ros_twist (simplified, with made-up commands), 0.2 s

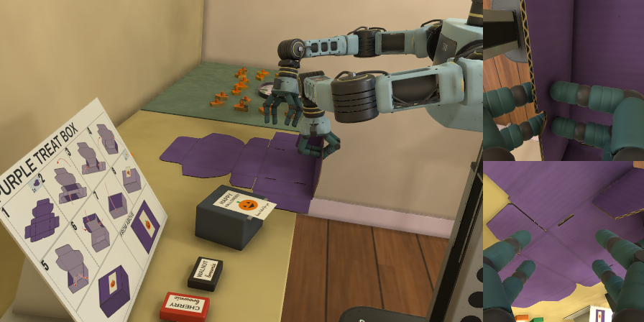R 513 -142 938, 0 36 -93, -80 55 21, 63, tips 19 -40 131, 19 40 132, -19 40 131, -19 -40 131. L 385 -4 883, -21 0 -98, 98 0 -21, 0, tips 19 -3 104, 19 -18 108, -19 -17 108, -19 -3 102. Base. Camera 409 1276 1406, 14 -91 -40, -98 -19 8

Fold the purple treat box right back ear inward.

right_twist: {linear: {x: 0.082, y: -0.054, z: 0.025}, angular: {x: 0.30, y: 0.34, z: -1.20}}
right_gripper: {position: 0.063}
right_thumb: {thumb_x: 0.000, thumb_y: 0.000, thumb_z: 0.000}
right_index: {index_x: 0.000, index_y: 0.000, index_z: 0.000}
right_middle: {middle_x: 0.000, middle_y: 0.000, middle_z: 0.000}
right_ring: {ring_x: 0.000, ring_y: 0.000, ring_z: 0.000}
left_twist: {linear: {x: 0.000, y: 0.000, z: 0.000}, angular: {x: 0.00, y: 0.00, z: 0.00}}
left_gripper: {position: 0.000}
left_thumb: {thumb_x: 0.000, thumb_y: 0.000, thumb_z: 0.000}
left_index: {index_x: 0.000, index_y: 0.000, index_z: 0.000}
left_middle: {middle_x: 0.000, middle_y: 0.000, middle_z: 0.000}
left_ring: {ring_x: 0.000, ring_y: 0.000, ring_z: 0.000}
cmd_vel: {linear: {x: 0.000, y: 0.000}, angular: {z: 0.00}}
